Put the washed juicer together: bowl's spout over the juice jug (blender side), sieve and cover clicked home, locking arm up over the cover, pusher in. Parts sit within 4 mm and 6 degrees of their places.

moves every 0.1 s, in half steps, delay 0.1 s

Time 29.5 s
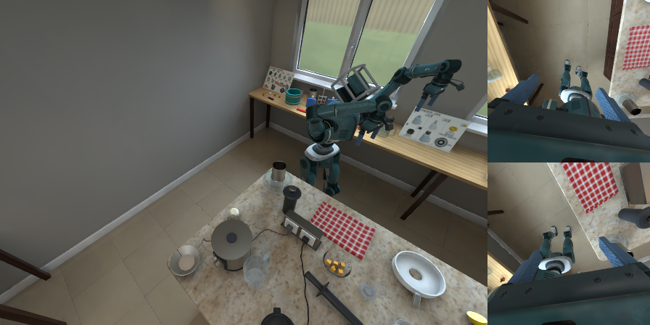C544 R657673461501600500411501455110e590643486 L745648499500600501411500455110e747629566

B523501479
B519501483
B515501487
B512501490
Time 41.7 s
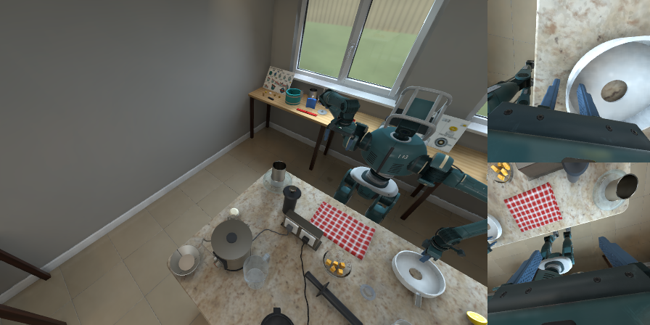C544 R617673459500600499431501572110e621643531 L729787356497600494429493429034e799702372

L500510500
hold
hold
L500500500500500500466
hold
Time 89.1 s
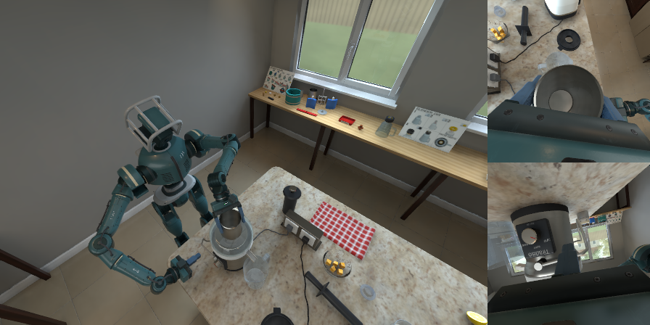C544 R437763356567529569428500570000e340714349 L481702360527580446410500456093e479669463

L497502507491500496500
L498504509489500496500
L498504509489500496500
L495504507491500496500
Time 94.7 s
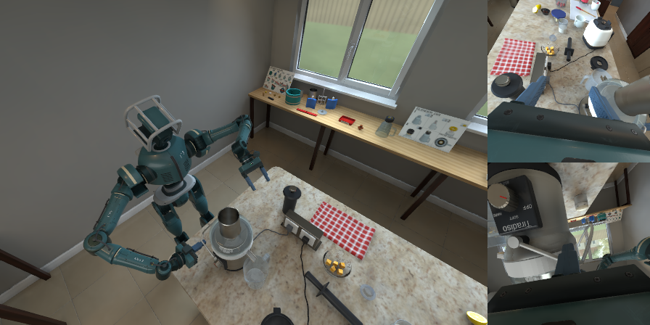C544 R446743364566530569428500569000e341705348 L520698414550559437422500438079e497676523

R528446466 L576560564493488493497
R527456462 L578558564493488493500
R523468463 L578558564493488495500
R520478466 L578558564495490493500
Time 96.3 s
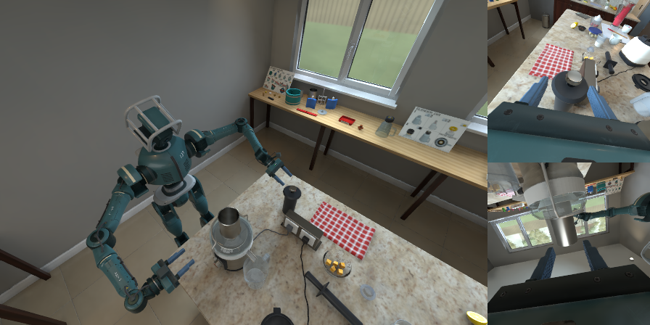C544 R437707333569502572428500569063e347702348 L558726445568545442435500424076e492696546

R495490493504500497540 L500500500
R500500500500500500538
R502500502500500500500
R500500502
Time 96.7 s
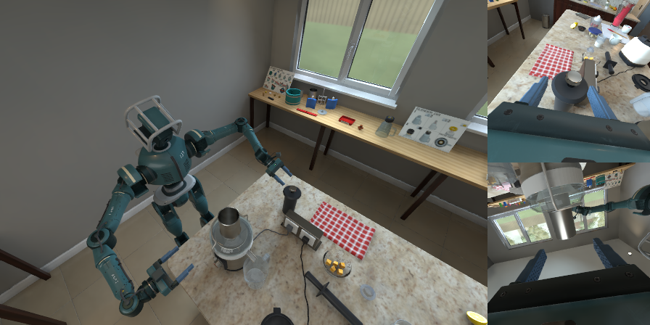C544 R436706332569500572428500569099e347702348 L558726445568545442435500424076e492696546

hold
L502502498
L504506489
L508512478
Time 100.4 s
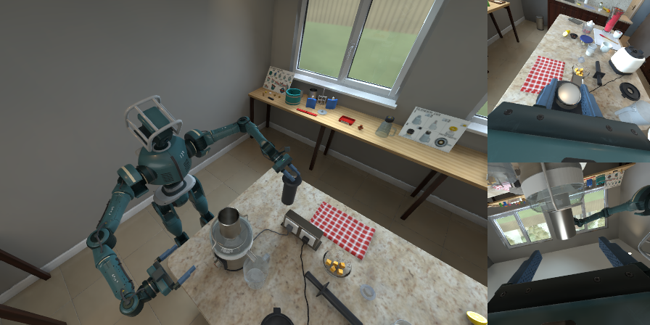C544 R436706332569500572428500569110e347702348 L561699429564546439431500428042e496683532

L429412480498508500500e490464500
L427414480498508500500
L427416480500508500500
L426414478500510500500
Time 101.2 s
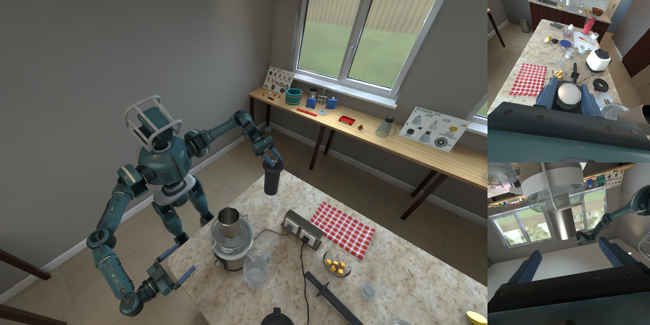C544 R436706332569500572428500569110e347702348 L530664420557545431423500437042e492667526

L427416472500508500500e480448469
L427422463500508498500e478448462
L427428453500508498500e476450452
L429436441498508500500e474452442
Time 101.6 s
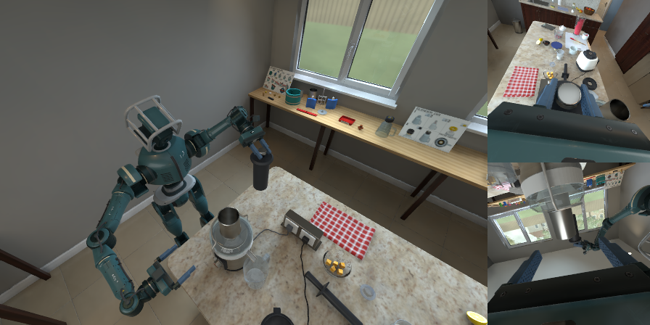C544 R436706332569500572428500569110e347702348 L515647414552546428419500441042e488657518

L431442428498508500500
L435452419500508498500
L438462412500508498500
L441468410498508498500
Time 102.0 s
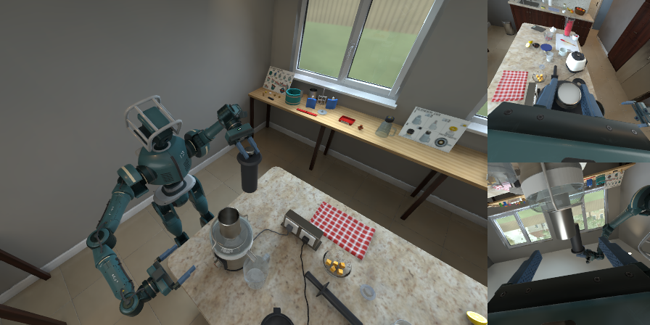C544 R436706332569500572428500569110e347702348 L501636399548546425416500446042e482648502

L443470407498508500500
L443470407500508500500
L440470406500508498500
L443474409500508498500
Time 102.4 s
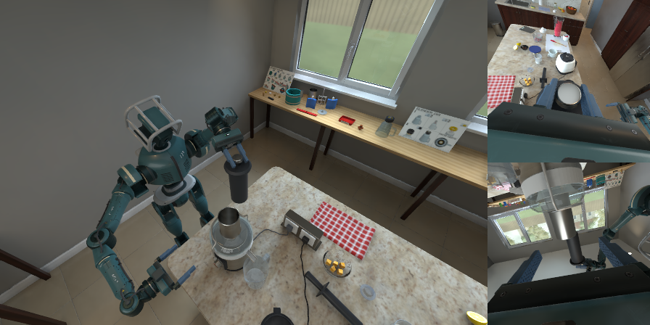C544 R436706332569500572428500569110e347702348 L489630379543546423413500451042e472644483

L450482420498508498500
L466506443498506500500
L482528469498504500500
L494526489
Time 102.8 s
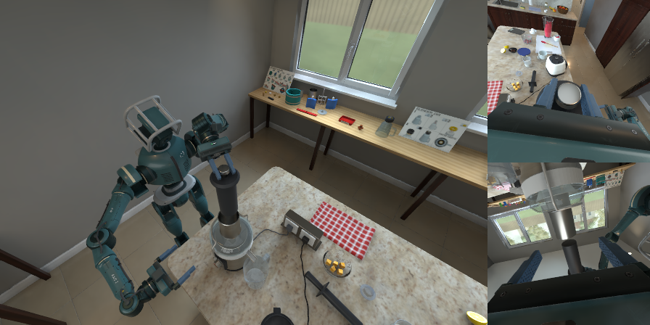C544 R436706332569500572428500569110e347702348 L480629364540545420411500455042e465645472

hold
hold
L498500500
hold
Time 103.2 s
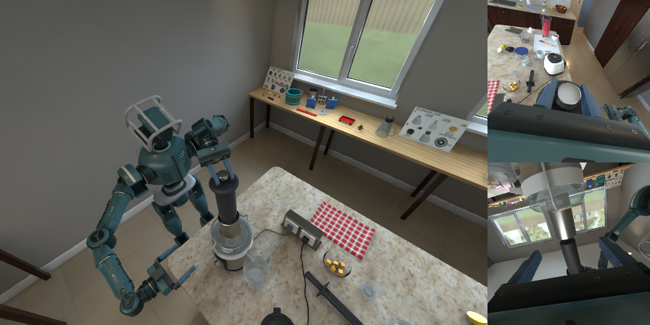C544 R436706332569500572428500569110e347702348 L479632363539545420410500456042e466645472

L500508502502500500500
L500518502
L498528502502500498500e511500512
L498532500502500498500e511500514
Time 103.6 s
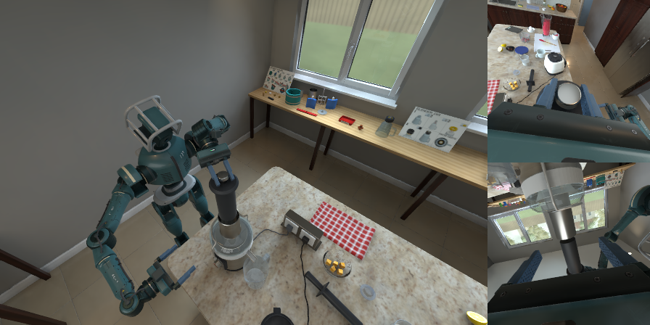C544 R436706332569500572428500569110e347702348 L479635363539546420410500456042e467646473

L498542502502500500500
L500556500
L502576500
L500590500
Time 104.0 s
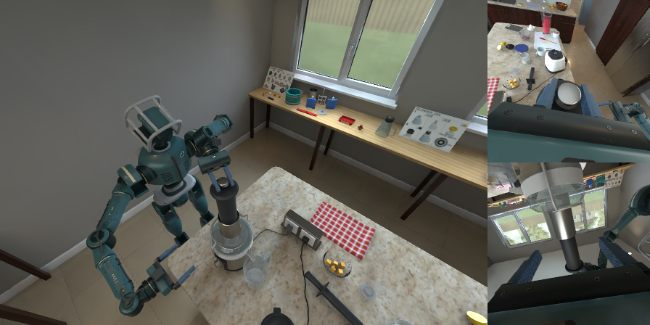C544 R436706332569500572428500569110e347702348 L479645364540546421410501456042e472648476

L500600502
L498600502
L500600500
L500594500
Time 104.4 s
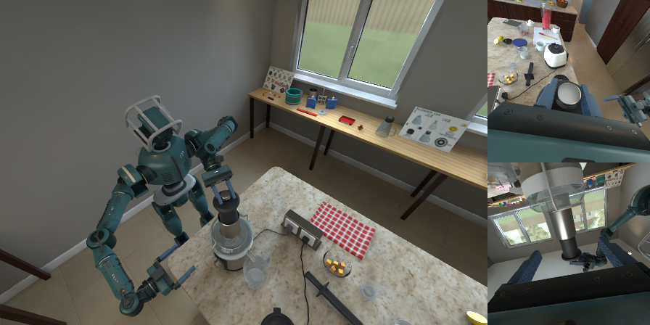C544 R436706332569500572428500569110e347702348 L479665364540546420410501456042e479653479

L500578500
L498560500
L498542500e504506499
L498528500
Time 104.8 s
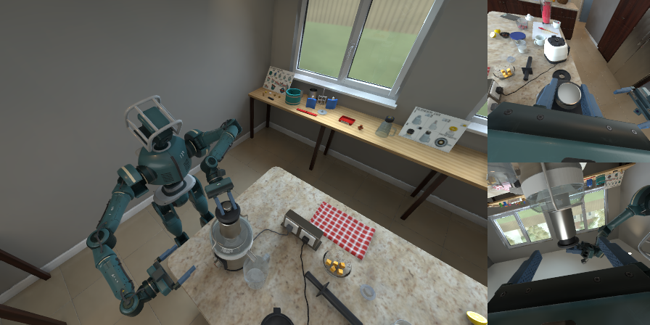C544 R436706332569500572428500569110e347702348 L479681364540546421410501456042e481656479

L498512502
L500504502
hold
hold
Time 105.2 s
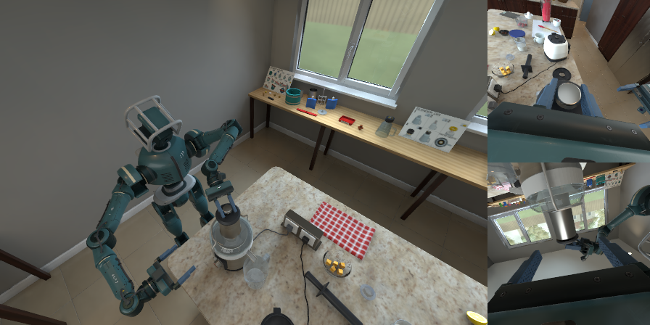C544 R436706332569500572428500569110e347702348 L479683364540546421410501456042e481657479

L502500498
L502502498
L502504498
L500506500
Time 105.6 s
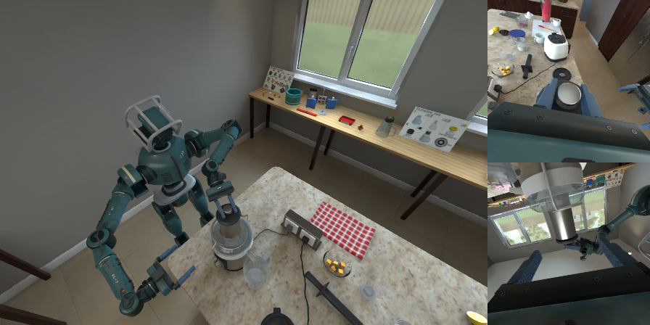C544 R436706332569500572428500569110e347702348 L479684363540546421410501456042e482657478

hold
hold
hold
L500500500500500500522
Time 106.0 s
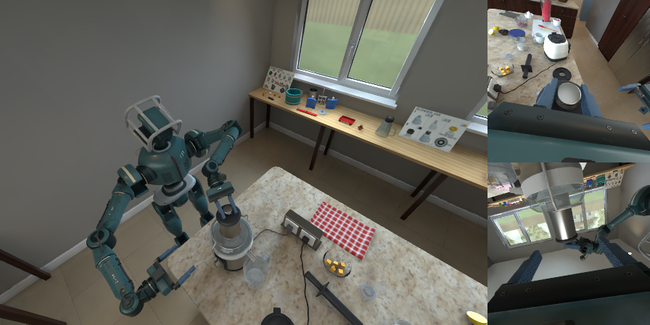C544 R436706332569500572428500569110e347702348 L479685363540546421410501456042e482657478

hold
hold
hold
hold
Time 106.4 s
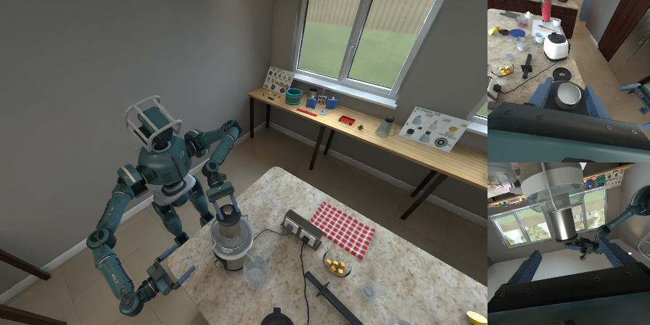C544 R436706332569500572428500569110e347702348 L479684363540546421410501456064e482657478

hold
L497496505500500500505
L491490516
L485482529500500500515
L480474543
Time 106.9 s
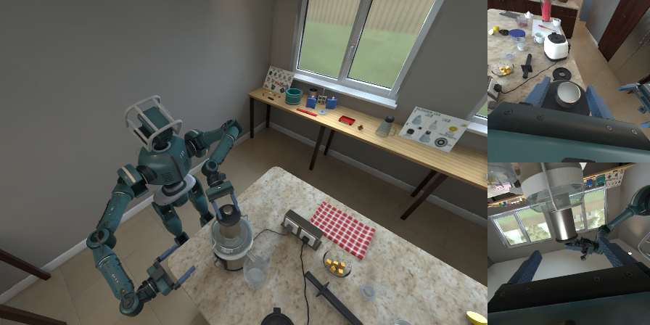C544 R436706332569500572428500569110e347702348 L478683365540546421410501456074e482656481

L472466554500500500513
L468460565
L465458570500500500515
L463458571
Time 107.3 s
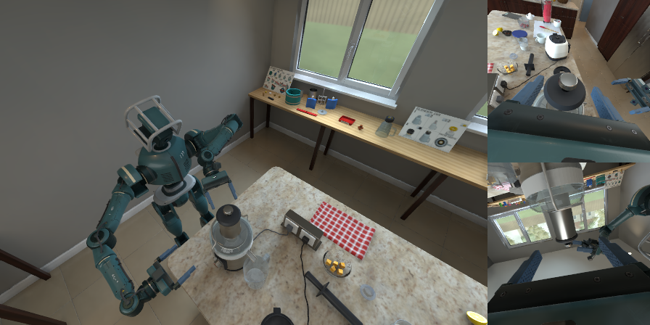C544 R436706332569500572428500569110e347702348 L472676377540546420410501456096e482651491

L466462564500500500510
L472468554
L483480536e492486530
L493492516
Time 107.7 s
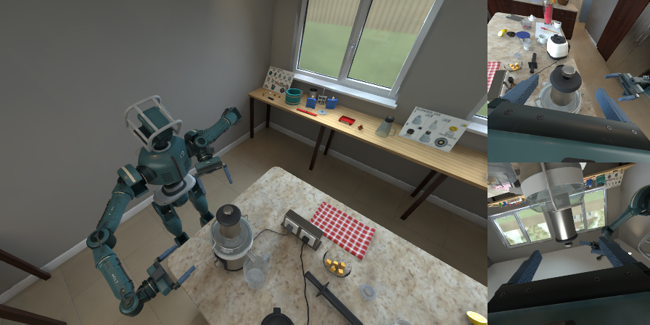C544 R436706332569500572428500569110e347702348 L466669390540545420410501456110e481648500

hold
hold
hold
hold
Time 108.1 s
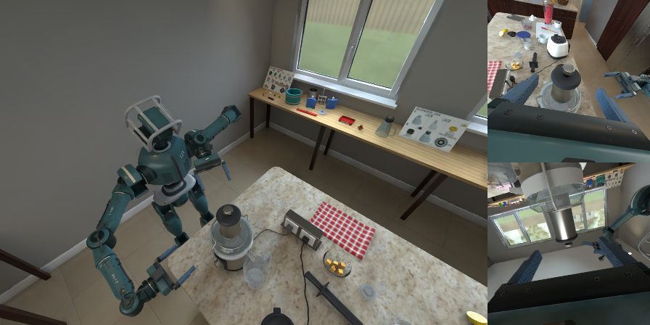C544 R436706332569500572428500569110e347702348 L465668391540546420410501456110e481647500

hold
hold
hold
hold
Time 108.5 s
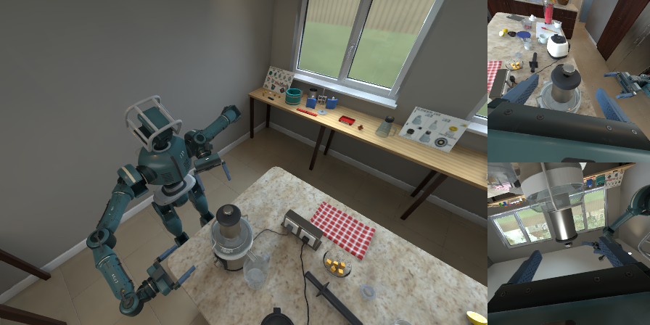C544 R436706332569500572428500569110e347702348 L465668391540546421410501456110e481647500

hold
hold
hold
hold
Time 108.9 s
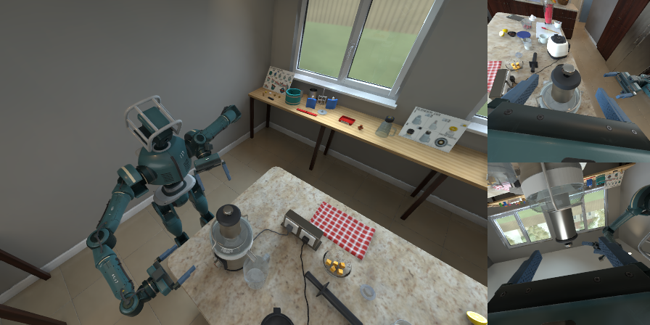C544 R436706332569500572428500569110e347702348 L465668391540546420410501456110e481647500

done
